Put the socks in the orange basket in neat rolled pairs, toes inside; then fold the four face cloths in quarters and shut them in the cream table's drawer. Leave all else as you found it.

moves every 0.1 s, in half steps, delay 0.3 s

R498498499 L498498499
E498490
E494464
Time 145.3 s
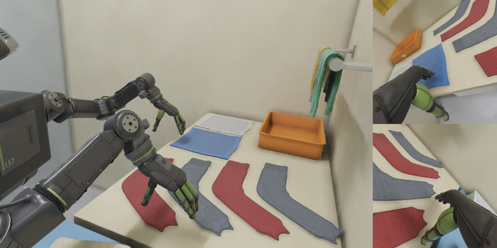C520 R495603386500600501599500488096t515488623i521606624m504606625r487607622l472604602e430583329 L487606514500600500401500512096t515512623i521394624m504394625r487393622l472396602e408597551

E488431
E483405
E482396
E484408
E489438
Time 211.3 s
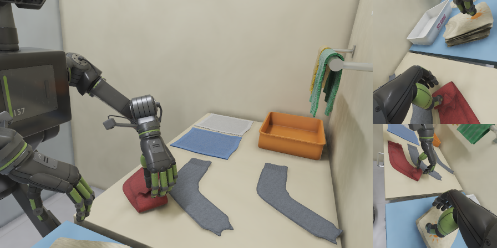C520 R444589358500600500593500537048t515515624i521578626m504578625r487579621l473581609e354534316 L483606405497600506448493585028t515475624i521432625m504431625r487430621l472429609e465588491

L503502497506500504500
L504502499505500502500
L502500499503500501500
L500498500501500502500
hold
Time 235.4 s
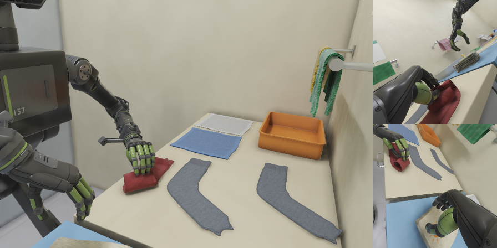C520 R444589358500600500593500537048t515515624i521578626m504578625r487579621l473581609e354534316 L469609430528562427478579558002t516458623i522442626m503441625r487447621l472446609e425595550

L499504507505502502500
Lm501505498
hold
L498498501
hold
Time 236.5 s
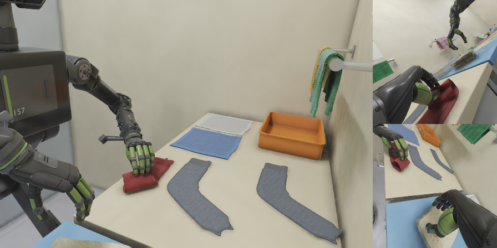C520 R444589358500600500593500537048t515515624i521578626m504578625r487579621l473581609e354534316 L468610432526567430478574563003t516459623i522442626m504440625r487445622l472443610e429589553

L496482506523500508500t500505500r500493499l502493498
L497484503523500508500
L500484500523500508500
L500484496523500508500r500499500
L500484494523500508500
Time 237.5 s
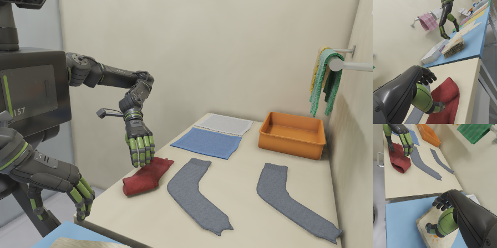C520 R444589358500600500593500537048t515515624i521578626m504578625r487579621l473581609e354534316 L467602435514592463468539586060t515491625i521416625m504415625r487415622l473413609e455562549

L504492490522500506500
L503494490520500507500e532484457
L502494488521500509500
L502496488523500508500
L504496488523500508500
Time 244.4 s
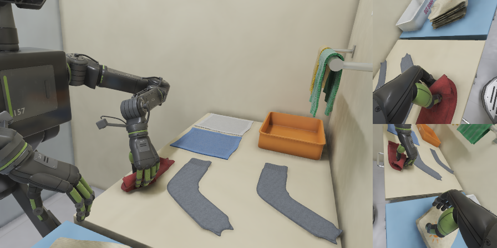C520 R444589358500600500593500537048t515515624i521578626m504578625r487579621l473581609e354534316 L470615428492599515449483584012t515472625i521444627m504445626r487451622l473450610e474563518

L497484508491510495500
L497478510487514494500t500493499
L497476510484516493500
L498476512482520492500
L498480512480522493500i500505498
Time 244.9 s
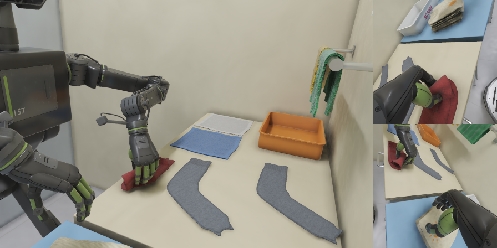C520 R444589358500600500593500537048t515515624i521578626m504578625r487579621l473581609e354534316 L470612429495599509455490589012t515472625i521445627m504445626r487452622l473451610e472562522

L497486514479524496500e477486550
L497488514480526497500
L497490514480526497500i499504499
L497492514480524497500
L498492516480524497500
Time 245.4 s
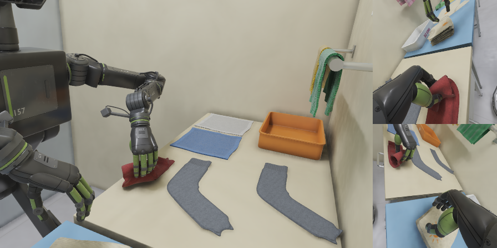C520 R444589358500600500593500537048t515515624i521578626m504578625r487579621l473581609e354534316 L470608431501600494472506596011t515472626i522445626m504445626r487452622l473451610e468560532

L498492516478526498500
L500494515478526498500
L500496515480526497500
L500496515480524499500
L500498515478524500500
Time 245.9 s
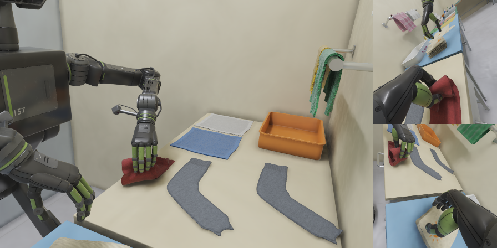C520 R444589358500600500593500537048t515515624i521578626m504578625r487579621l473581609e354534316 L470606434499596472497527596011t515472626i521445627m504445626r487452622l473451610e461557545

L500500515475524502500
L502500516474522504500
L503500518474520506500
L502500516474520506500
L504500516474522506500
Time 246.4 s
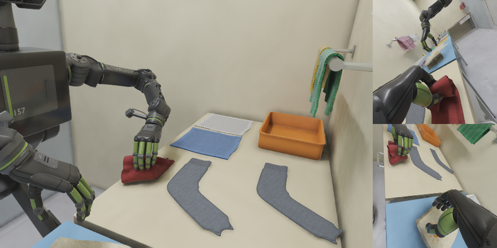C520 R444589358500600500593500537048t515515624i521578626m504578625r487579621l473581609e354534316 L470606438491589455516546587011t515472626i521445627m504445626r487452622l473451610e455562549

L504502516474522506500
L504506516474518506500
L504508516477512507500e487544490
L503510512480508508500e487544488
L502512510483506507500e488538487
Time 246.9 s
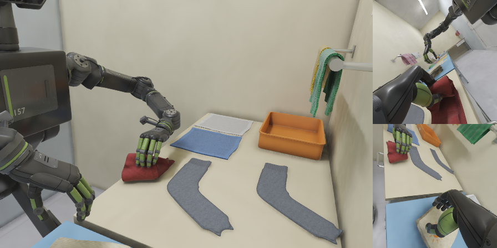C520 R444589358500600500593500537048t515515624i521578626m504578625r487579621l473581609e354534316 L471607441476575438527566570011t515471626i521445627m504445626r487452622l473451610e453570547

L500508506489504504500e492526490
L500506504493502503500m500503499e493520494
Le495510498
hold
Lt500493498
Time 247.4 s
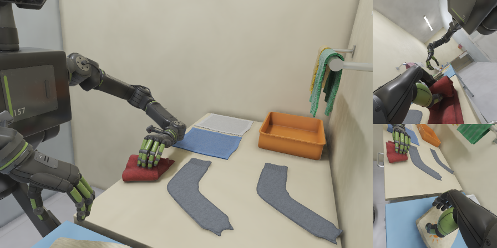C520 R444589358500600500593500537048t515515624i521578626m504578625r487579621l473581609e354534316 L471609443469565430526576559011t515471626i521445627m504446626r487452622l473451610e450579545

hold
Lt500493499i500505499
hold
L498500501
L498506501502500499500i499506498m500503499e497508497
L497510499504500499500t500492498e494512496
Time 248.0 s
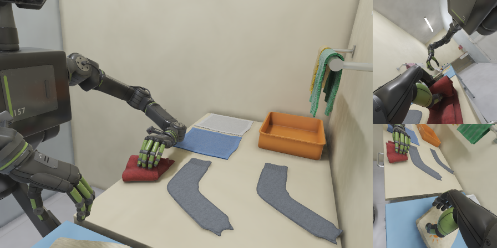C520 R444589358500600500593500537048t515515624i521578626m504578625r487579621l473581609e354534316 L471609443469564430526577559011t516471626i522445627m504446626r487452622l473451610e450580545

L497512499504500499500e494512496
L497510499504500499500e494512496
L498508501e494512496
L498506501501500497500
hold
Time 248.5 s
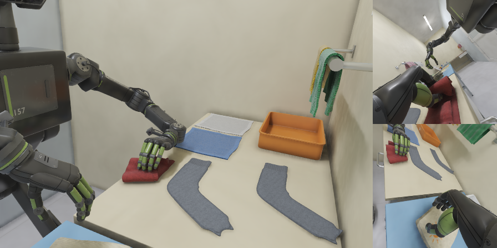C520 R444589358500600500593500537048t515515624i521578626m504578625r487579621l473581609e354533316 L471612443470566432527575561010t516471626i521445627m504446626r487452622l473451610e449582544

hold
L502488510507500497500
L506478521515500494500t499500500i500497501m500495501r499492502l497492502
L507476523519498493500t499517501i501477502m500480502r498476504l495472503
L506480519519498493500t499531499i500466500m500462500r497455500l499456497
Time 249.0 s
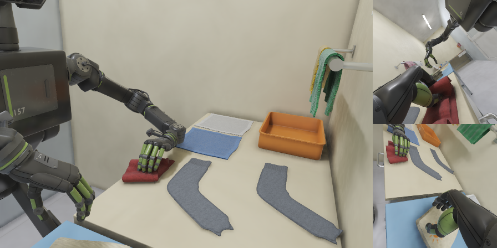C520 R444589358500600500593500537048t515515624i521578626m504578625r487579621l473581609e354533316 L472612444471569433528573563010t516471625i521445627m504446626r487452622l473451610e448582544

L503482514518496491500t500530499i499466498m501463498r501463498l503462493
L503484512518496491500t500519498
L500484506519496493500i500485497r503489497l502490496
L499484503519496493500i500490497m500497499
L497484499517496493500
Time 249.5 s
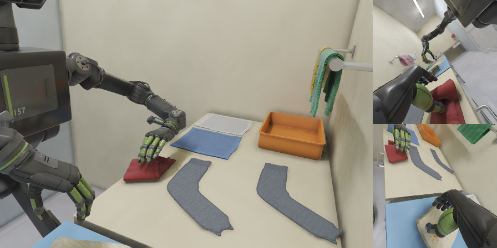C520 R444589358500600500593500537048t515515624i521578626m504578625r487579621l473581609e354533316 L474608449478581445531559575082t515504625i521410628m504403626r486406623l472406607e450573549

L497484497517496493500r500499500
L497484497519496493500
L497482497519496493500i501496498l500499500
L494484496519496494500i501496498
L494484496519496494500
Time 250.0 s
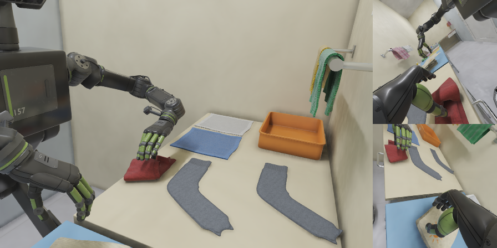C520 R444589358500600500593500537048t515515624i521578626m504578625r487579621l473581609e354533316 L474605449484589458531545584088t515506625i520405627m504401625r488400621l472401605e451568550

L496484495519498493500i500496498
L495486493517498493500i500496498
L495490493517496493500i500496498
L496492495519496493500
L496492495519496493500
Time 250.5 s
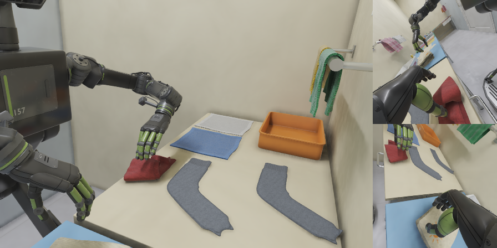C520 R444589358500600500593500537048t515515624i521578626m504578625r487579621l473581609e354533316 L474601448491596475531526591088t515506624i521405627m504401625r488400621l473402606e455564548

L495492493519494494500i500495498
L493492492517494495500
L493492492517494495500
L493494492517494495500i500496498
L493494494519496494500
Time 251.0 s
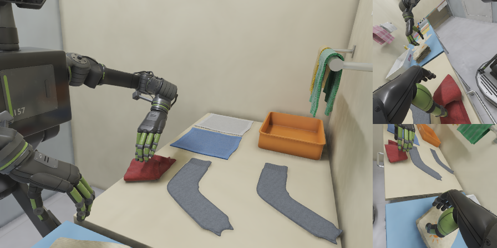C520 R444589358500600500593500537048t515515624i521578626m504578625r487579621l473581609e354533316 L473600447497599490528510596088t515506624i521405627m504401625r488400621l473402606e459563544

L491494493519496494500
L490496491517494495500e523488471
L492496490517494495500
L493496492517496495500
L494498496511498496500
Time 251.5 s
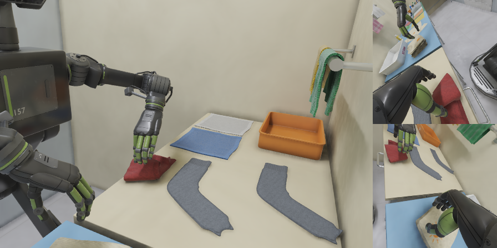C520 R444589358500600500593500537048t515515624i521578626m504578625r487579621l473581609e354534316 L471598445502600509523491597088t515506624i520405627m504400625r488400621l473402606e466561536

hold
hold
hold
L498502501500498500500
L496508500502496499500
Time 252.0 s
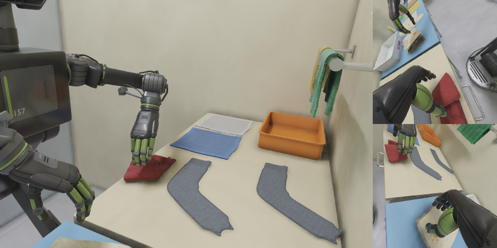C520 R444589358500600500593500537048t515515624i521578626m504578625r487579621l473581609e354534316 L470598444504598517520482596088t515506624i520405627m504400625r488400621l473402606e469560532

L493516499504494499500
L493522499504492500500
L494526500504490500500
L496528501504490499500
L496528501
L498528501500498500500
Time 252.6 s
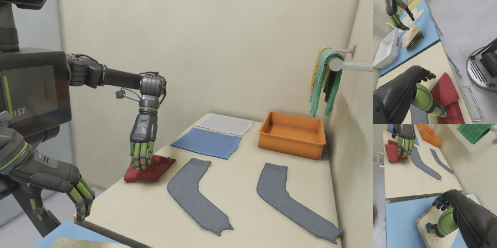C520 R444589358500600500593500537048t515515624i521578626m504578625r487579621l473581609e354534316 L469602444503598520516480597088t515506624i520405627m504400625r488400621l473402606e469561531

L498530501498498501500
L498530501
L499522503497498499500
L501514502
L499506503
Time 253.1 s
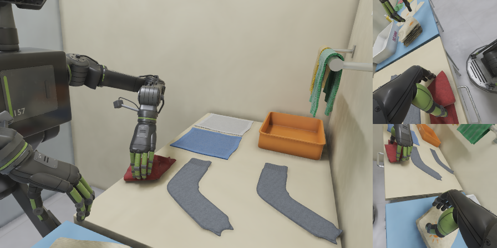C520 R444589358500600500593500537048t515515624i521578626m504578625r487579621l473581609e354534316 L469611444502598521511479597088t515506624i520405627m504400625r488400621l473402606e467565531

hold
hold
hold
Lt500499500i501493498m500501500r500502500l500501501
L501498502500502500500t500488500i501503498m500512500r500512500l500511504
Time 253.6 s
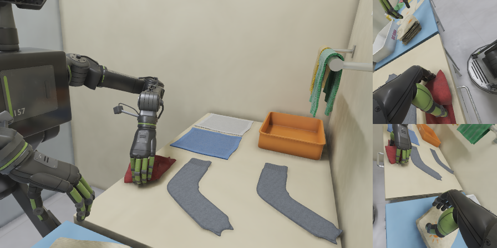C520 R444589358500600500593500537048t515515624i521578626m504578625r487579621l473581609e354534316 L469614444503598521510479597088t515506624i520405627m504400625r488400621l473402606e467566532

L501500504m500512500r500512500
L500500506498504501500t500490499i500506498m500512500r500512500l500509502
L500498506498506501500t500490499i500509499m500512500r500512500l500513500
L500498506498506501500t500489500i500512500m500512500r500512500l500511500
L501498504498504501500t500488500i500513500m500512500r500512500l500510500
L500500504498504501500t500490500i500512500m500512500r500512500l500511500
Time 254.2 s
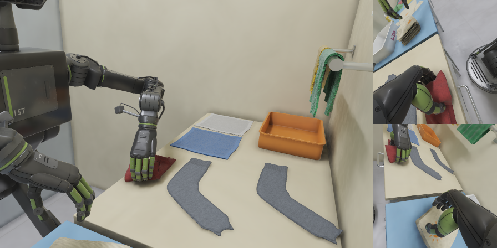C520 R444589358500600500593500537048t515515624i521578626m504578625r487579621l473581609e354534316 L469614445503598520513480597062t515491624i521412625m504417625r488417622l473418610e466566533

L500498506497504499500t500491500i500512500m500511500r500510500l500504500
L500498506497504499500t500491500i500511500m500505500r500505500l500505500
L500498506498506501500t501500500i500501500r500503500
L502500506t501495499i500502499m500504499r500505500l500506500
L502500506500504500500t501490498i500505499m500506499r500505500l500505500
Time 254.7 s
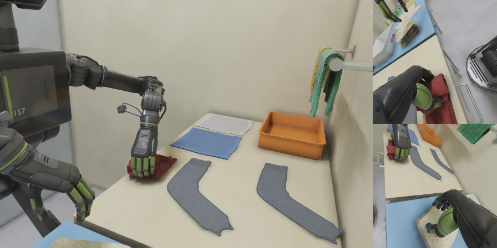C520 R444589358500600500593500537048t515515624i521578626m504578625r487579621l473581609e354534316 L470614446504598518517482597028t515476624i521432625m504434626r488434622l472431609e465566534

L500500504498504501500t500489498
L500500504498506501500t500492498i500505499m500504499r500502500l500502500
L500500506t500494498i499504499m500504499r500503500l500503500
L500498506498504501500
L500498506498504501500t500495499
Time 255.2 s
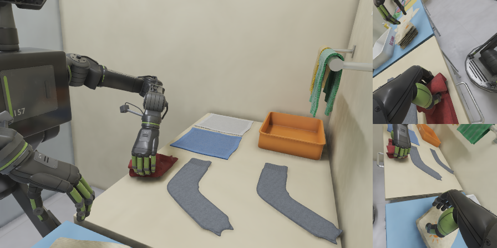C520 R444589358500600500593500537048t515515624i521578626m504578625r487579621l473581609e354534316 L470614447504599517521483596016t516468623i521436625m504438625r488439622l472437610e465566535

L500500506497506499500t500496500i500503500r500501500
L500500506t500497500r500501500l500501500
L500500504498504501500t500498500i500502500m500502500r500502500
L501500504498506501500t500499500m500503500r500502500l500502500
L502500506t499500500i500501500r500502500
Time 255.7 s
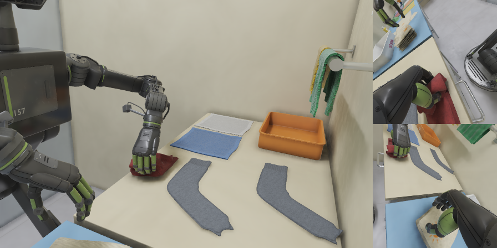C520 R444589358500600500593500537048t515515624i521578626m504578625r487579621l473581609e354534316 L471614448505599515526485595013t516467623i521438625m504440625r488442622l472440610e464565537

L500498506500504500500t499500500
L500498506500504500500t499500500r500502500l500501500
hold
Lt499500500m500501500
hold
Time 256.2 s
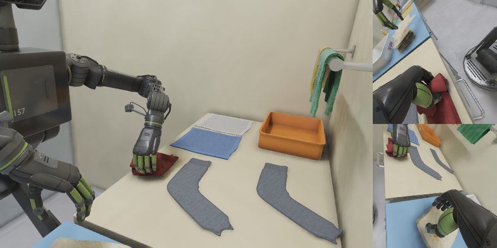C520 R444589358500600500593500537048t515515624i521578626m504578625r487579621l473581609e354534316 L471615449505599514530485594015t516469624i521438625m504441625r487444622l472442610e464565537

hold
L499498503496502501500
L499496503491502504500
L500494506485504506500
L503492507480506508500
L502490510474506510500
L504488509470508512500
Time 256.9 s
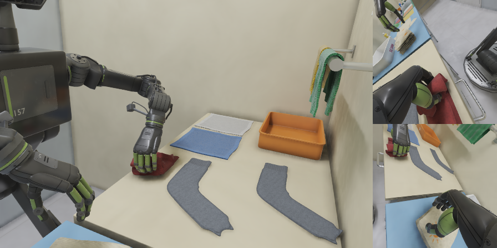C520 R444589358500600500593500537048t515515624i521578626m504578625r487579621l473581609e354534316 L472614449503600509531490594015t516470624i521438625m504441625r487445622l472443610e463565538

L504490511468508511500
L504492511468508511500
L505492513468506513500
L507492512469506515500
L507494512471508514500
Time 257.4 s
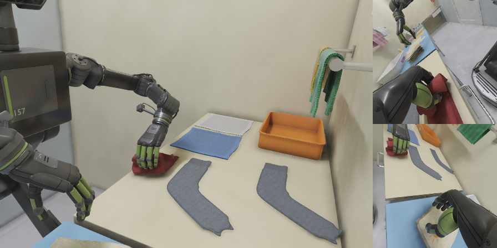C520 R444589358500600500593500537048t515515624i521578626m504578625r487579621l473581609e354534316 L473612451494598484537517591015t516470624i521438625m504441625r487445622l472443610e457565546

L507496512469508515500e491512504
L507496512469506515500
L508496514471506514500
L508498514469506515500
L509502516469506515500
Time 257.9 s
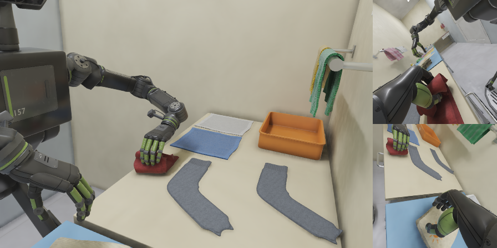C520 R444589358500600500593500537048t515515624i521578626m504578625r487579621l473581609e354534316 L475610453478587456538549578015t515470624i521438625m504441625r487445622l472443610e452569549

L506508515473506513500
L505512513477504512500e491542482
L504510509484502509500e489540483
L502506506491502506500e493526488
L499502503
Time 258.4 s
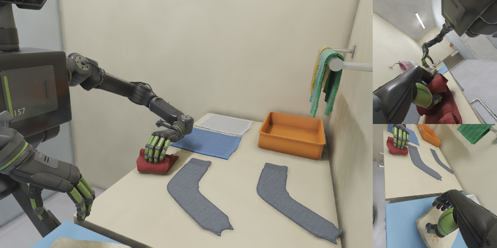C520 R445589358500600500593500537048t515515624i521578626m504578625r487579621l473581609e354534316 L476611456466569436534572561015t515470624i521438625m504442625r487445622l472443610e450578546

L498500501
L498498501500500500500
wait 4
L501488508507494497500t499500500i501500500e493492514
L505480517516490491500t500507501i501492501m500492501r499491501l499491502e485480528
L506478521519492488500t500520502i500478502m500480502r499475502l497478502
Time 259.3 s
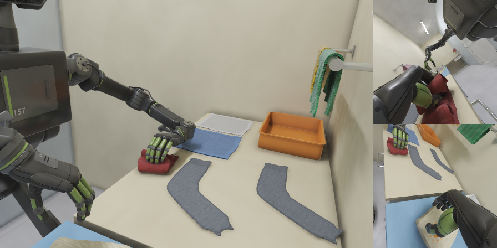C520 R444589358500600500593500537048t515515624i521578626m504578625r487579621l473581609e354534316 L477612457464566434532575557015t515470624i521438625m504441625r487445622l472443610e449581545

L506478519522496489500t500527500i500471500m500469500r500464500l500468498
L506480515522498489500t500522499i500478499m500477499l502478497
L504480511522500489500m500485498r501486498l502486496
L501482508522500489500r501495498l501493497
L499480503522500489500l501495498
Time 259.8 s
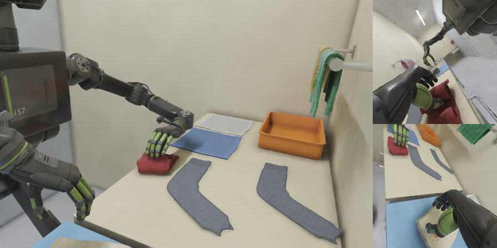C520 R444589358500600500593500537048t515515624i521578626m504578625r487579621l473581609e354534316 L479608462473578443534563570064t515493626i521412626m504416627r487414624l470415610e448574551

L497478499522500489500l501498499
L497480499522500489500m500499500r500499500l500499500
L497480499522500489500
L496480500522500489500
L496482500522500489500
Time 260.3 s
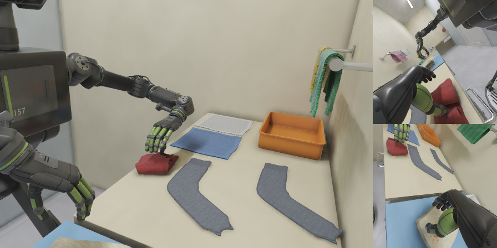C520 R444589358500600500593500537048t515515624i521578626m504578625r487579621l473581609e354534316 L480604463480589458539546580079t515501624i521406626m504406625r488406621l472405607e449568552

L497484497522500489500
L497488497522500489500
L497490497522500489500
L496492495522500489500
L495492493522500489500
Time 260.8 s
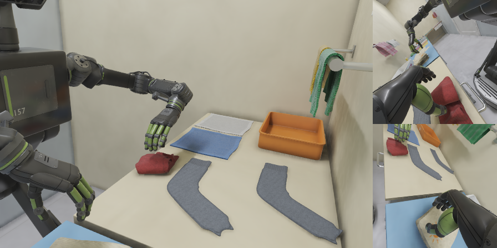C520 R444589358500600500593500537048t515515624i521578626m504578625r487579621l473581609e354534316 L480600464489597477542525587080t515501624i521406626m504406625r488405621l472404607e452564551

L493492494522500489500
L493492492522500489500
L494494491522500489500
L494494490521500487500
L494496490521500487500
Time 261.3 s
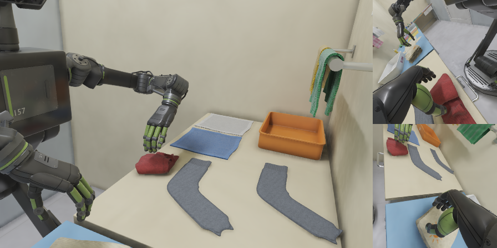C520 R444589358500600500593500537048t515515624i521578626m504578625r487579621l473581609e354534316 L479598463500600500544500590080t515501624i521406626m504406625r488405621l472404607e458563546

L492496490520500490500
L495498493
L497498499504500499500
hold
hold
